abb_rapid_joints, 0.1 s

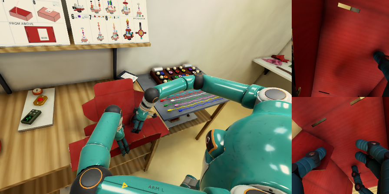R joints 86 31 -69 88 69 -74 -57, 509 39 56, 15 21 -97, -67 74 6, 49, tips 0 -33 145, 12 33 147, -12 33 146. L joints 86 52 -79 87 90 -75 -138, 503 162 24, -10 -6 -99, 98 -19 -9, 112, tips 0 66 145, 12 -63 147, -12 -63 146. Torso joints 445. Base. Camera 237 421 701, 39 -64 -66, -76 -63 15
T_ROB_R: MoveAbsJ [86.2,30.8,-69.1,88.1,68.9,-74.4,-57.4], vmax, fine, tool0;
T_ROB_R: g_MoveTo 48.8;
T_ROB_R: Set_thumb [0.0,-32.8,145.2];
T_ROB_R: Set_index [11.5,33.3,146.7];
T_ROB_R: Set_middle [-11.5,33.0,146.3];
T_ROB_L: MoveAbsJ [86.0,51.5,-78.9,86.6,89.8,-75.3,-138.0], vmax, fine, tool0;
T_ROB_L: g_MoveTo 111.6;
T_ROB_L: Set_thumb [0.0,65.8,144.8];
T_ROB_L: Set_index [11.5,-62.7,146.5];
T_ROB_L: Set_middle [-11.5,-63.2,146.3];
Set_torso [444.6];
Set_base [0.0,0.0,0.0];

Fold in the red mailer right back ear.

T_ROB_R: MoveAbsJ [85.4,34.2,-69.3,93.8,68.4,-74.7,-58.7], vmax, fine, tool0;
T_ROB_R: g_MoveTo 49.1;
T_ROB_R: Set_thumb [0.0,-33.0,145.2];
T_ROB_R: Set_index [11.5,32.9,146.7];
T_ROB_R: Set_middle [-11.5,32.7,146.2];
T_ROB_L: MoveAbsJ [85.7,49.8,-79.3,83.3,91.3,-76.6,-139.8], vmax, fine, tool0;
T_ROB_L: g_MoveTo 112.3;
T_ROB_L: Set_thumb [0.0,67.0,145.8];
T_ROB_L: Set_index [11.5,-62.1,146.7];
T_ROB_L: Set_middle [-11.5,-62.8,146.8];
Set_base [0.2,-0.1,0.0];
